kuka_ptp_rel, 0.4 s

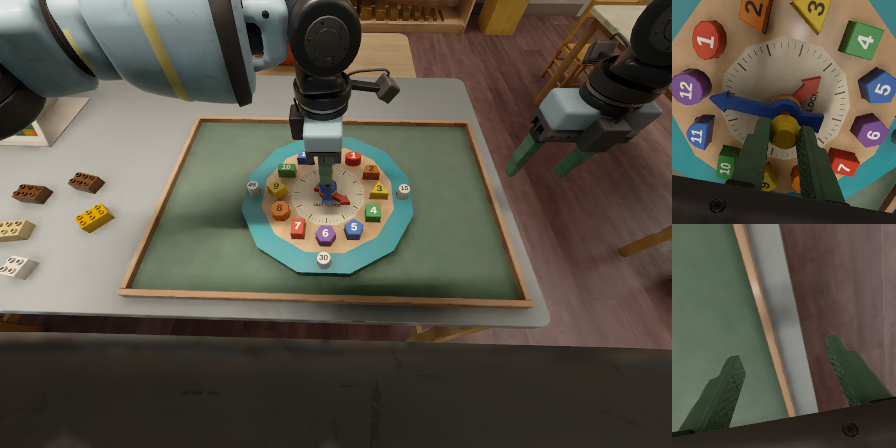R joints 120 59 -77 107 90 -100 48, 506 -317 110, 1 0 -100, 0 -100 0, 70. L joints 132 16 -96 93 98 -86 -12, 509 25 92, 0 0 -100, -100 -3 0, 23. Torso joints 298. Base. Head 1 60. Camera 213 1 422, 50 1 -87, 2 -100 0

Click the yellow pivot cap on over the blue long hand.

R: PTP_REL {A1 -0.36, A2 1.23, A3 0.18, A4 -0.26, A5 -0.18, A6 0.19, A7 -1.52}
L: PTP_REL {A1 -0.19, A2 -0.39, A3 -0.06, A4 -0.44, A5 -0.15, A6 0.07, A7 -0.04}
L: GRIP(17.8)
